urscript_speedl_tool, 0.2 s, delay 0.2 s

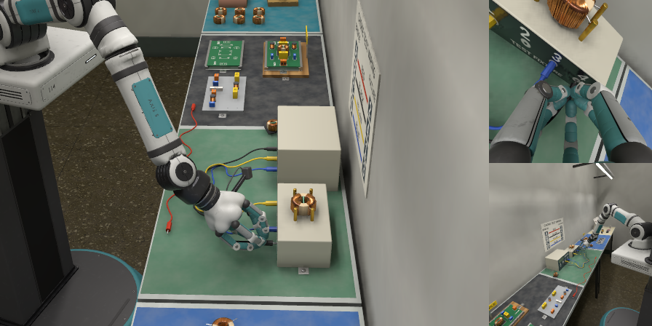R 22 978 1167, 70 71 0, -22 22 -95, 11, tips 0 -13 145, 11 -3 145, 7 11 145, -8 12 145, -13 -5 145. Base. Camera 1037, -1 55 83, 100 1 0

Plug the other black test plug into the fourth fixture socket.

speedl(in_tool([0.009, -0.004, 0.010, 0.00, 0.00, 0.00]), a=5)
rq_move(241)
set_thumb([0.000, 0.000, 0.000])
set_index([0.000, 0.000, 0.000])
set_middle([0.000, 0.000, 0.000])
set_ring([0.000, 0.000, 0.000])
set_little([0.000, 0.000, 0.000])
set_base([0.000, 0.000, 0.00])
